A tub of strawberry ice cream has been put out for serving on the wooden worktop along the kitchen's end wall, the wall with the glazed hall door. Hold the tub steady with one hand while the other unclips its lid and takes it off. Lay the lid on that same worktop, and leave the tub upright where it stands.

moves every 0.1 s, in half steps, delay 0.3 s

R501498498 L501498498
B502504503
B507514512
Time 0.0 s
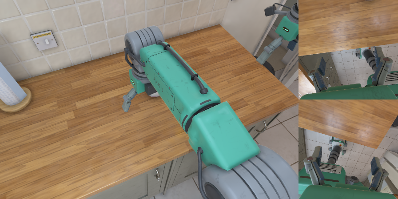C555 R601611373500600500588500547116e678578341 L498630341500600500588500547116e536575264

B513527523
B518539532
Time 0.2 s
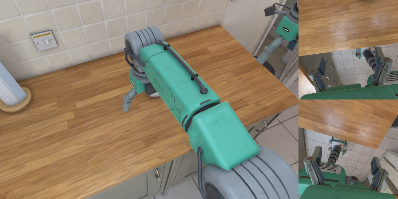C555 R601612373500600500588500547116e678578341 L498630341500600500588500547116e536575264

L479504488 B521548540
B523553545
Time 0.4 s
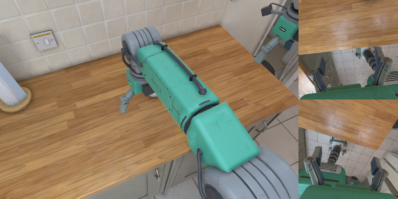C555 R597612374499600500587501549116e673578342 L494629339499600500587501549116e533575263

B524553546
B523550543
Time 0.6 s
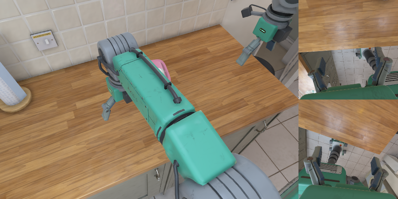C555 R579612372499600499584501554116e659578344 L479629331499600499584501554116e523575258

B520543538
B516533530
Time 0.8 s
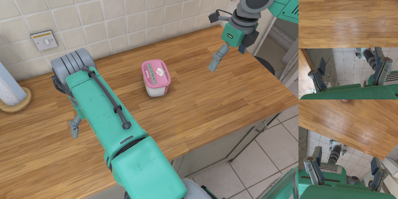C555 R556612366500600500580500559116e640577345 L458630318500600500580500560116e510575250

B511520520
B504508509
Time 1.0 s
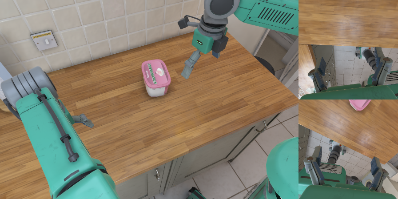C555 R536612360501600500576499564116e622577345 L442630306501600500576499565116e499575242

hold
hold
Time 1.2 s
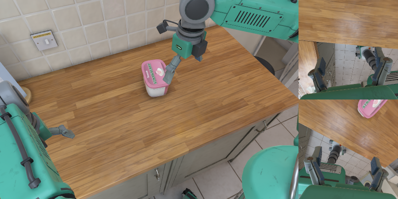C555 R524611356501600500574499568116e610578345 L433630299501600500574499568116e492575236

hold
R494498495
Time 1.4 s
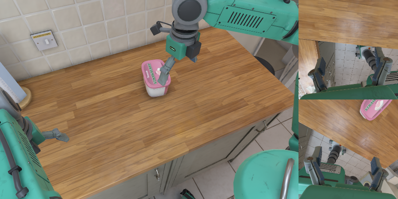C555 R523612356501600500573499568116e607578346 L432630297501600500573499568116e490575235

hold
hold
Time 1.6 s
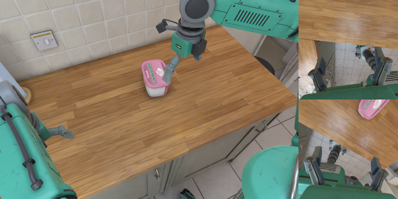C555 R526611357500600500573500568116e608578346 L435629299500600500573500568116e491575235

hold
hold
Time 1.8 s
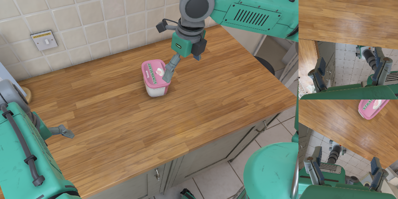C555 R525612357500600500573500568116e607578346 L434629299500600500573500568116e490575235

hold
B500500500
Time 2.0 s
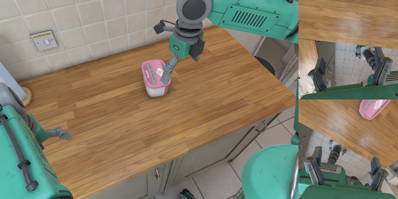C555 R524611356500600500573500568116e606578345 L433630298500600500573500568116e490575234

Le475506490
Le455508473
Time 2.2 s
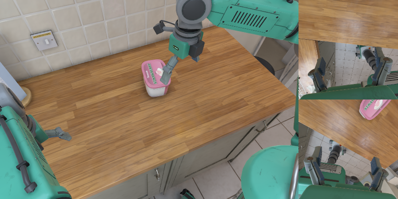C555 R524611356500600500573500568116e606578345 L433630298500600500573500568116e489575234

Le446512468
Le444516470
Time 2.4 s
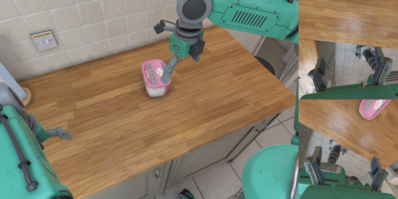C555 R524612356500600500573500568116e606578345 L433630298500600500573500568116e490575234

Le445520473
Le447524477
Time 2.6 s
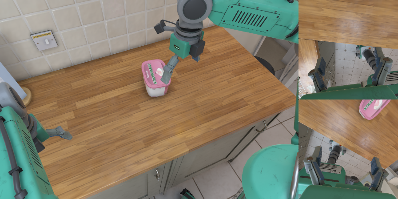C555 R524611356500600500573500568116e606578345 L433630298500600500573500568116e485576231

Le447528480
Le447530482
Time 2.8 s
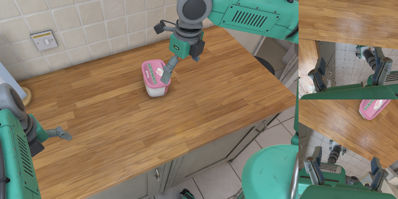C555 R524611356500600500573500568116e606577345 L433630298500600500573500568116e480577227

Le448532488
Le451536491
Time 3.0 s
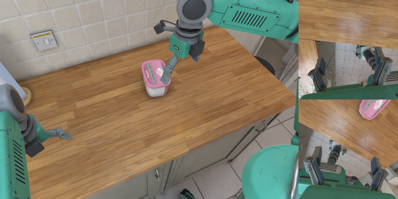C555 R524612356500600500573500568116e606578345 L433630298500600500573500568116e474579223

Le451538493
Le453540498
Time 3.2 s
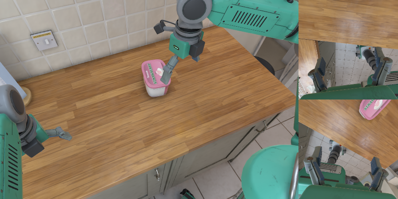C555 R524611356500600500573500568116e606578345 L433630298500600500573500568116e468582221

Le455542502
Le458544504
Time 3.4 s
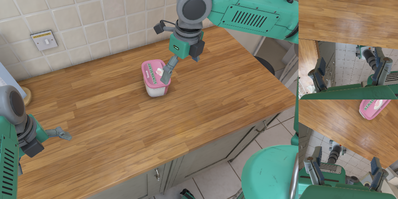C555 R524612356500600500573500568116e606578345 L433630298500600500573500568116e463585219

Le461544507
Le461546510
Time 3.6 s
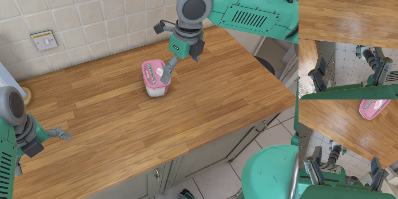C555 R524611356500600500573500568116e606577345 L433630298500600500573500568116e458589218

R505504507497502503460 L512504510503502503500e471536510
R506518521495504509460 L531516528509504505500e488518511
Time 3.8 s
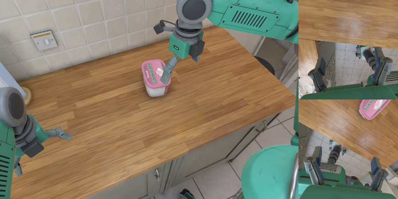C555 R524611356500600500573500568116e606578345 L433630298500600500573500568116e454594218

R508532538492508516460 L552526550515508507500e499506514
R512542551488510521500 L569536570518512510500e501504521
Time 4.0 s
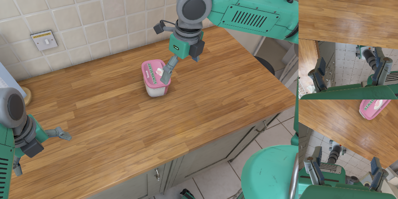C555 R524612356499600499574501568116e607578346 L433630299499600501573500568116e448600218

R513548560488512524500 L577542579521512512500e501504527
R510550560487512525460 L579544580523512513500e506504531
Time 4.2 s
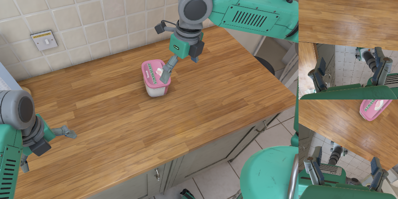C555 R524614359496600498575505566116e608578347 L437633302498600505574499567116e448601218

R510546554487512525464 L577544576524512512500e508504535
R510546554487512525500 L576542575522512511500e510504539
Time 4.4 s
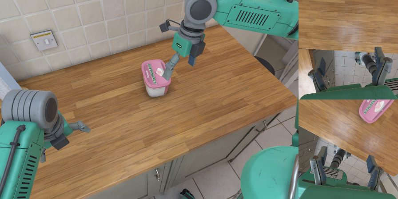C555 R525620365487599493577514563086e613581352 L444637310494599512578497563116e448601220

R508546556487512525500 L576542575522514511500e513502547
R508548556488512524500 L576544578524514512500e518504551
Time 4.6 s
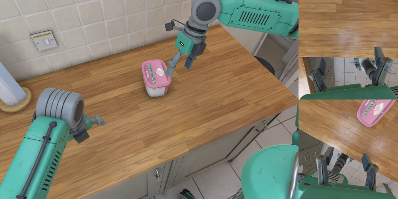C555 R526625372478597489578524558076e619584358 L453642319490597520580496559116e449601223

R508548556488512524500 L576544578524512512500e521504556
R507546555487512525500 L576544575524512512500e526506560
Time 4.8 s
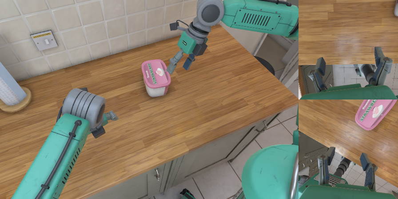C555 R527631378468594486577535553058e625588363 L461647327487595528583495555116e450601228

R507546555487512525500 L576544575524514512500e530506561
R510548554488512524500 L574546574524514512500e535510565
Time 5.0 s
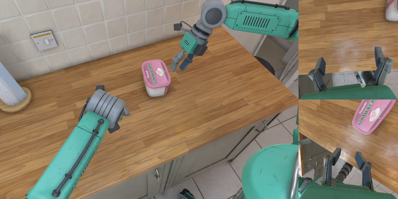C555 R528637384459590483576544548041e630593368 L469653336484591537586495550116e452601233

R507546555488514524500 L573542575524512512500e539510569
R505546553488512524500 L574542574524512512500e544514572
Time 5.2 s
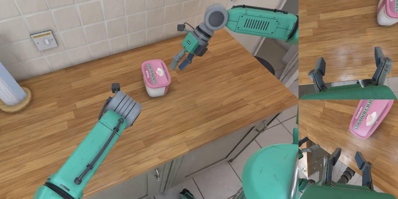C555 R528642391450584480573554542040e635599373 L477658345482587545589494546116e455601239

R505546553488512524500 L573544575524514512500e548520573
R507546555488512524500 L571544574524514512500e553528574
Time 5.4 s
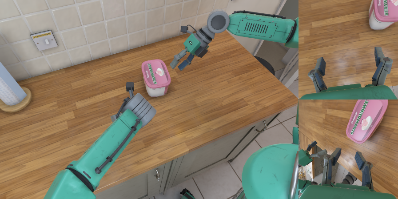C555 R529648397441578479570562536040e639605377 L486663353481582553591495541116e459602246

R507546555487512525500 L573542575524512512500e556534574
R507544555487512525500 L574542574525512513500e558542574
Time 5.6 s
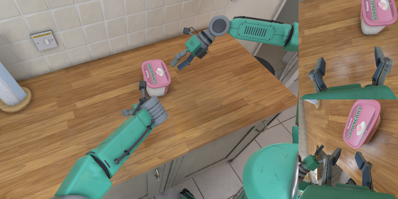C555 R530653404434572478566570529040e643612380 L494668362480577561593496536116e464603254

R508540548489512522500 L565538563522512511500e553544564
R505530535492510516500 L549528548516510508500e540542549
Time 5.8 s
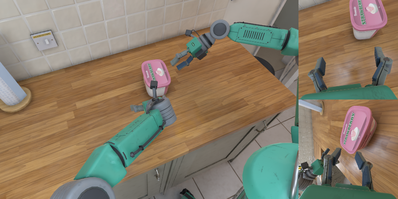C555 R531659410426564478560577523040e646619383 L502673370480570568595497531116e470605262

R502516520495506509500 L528514528513506506500
R499502504499502504500 L510504510
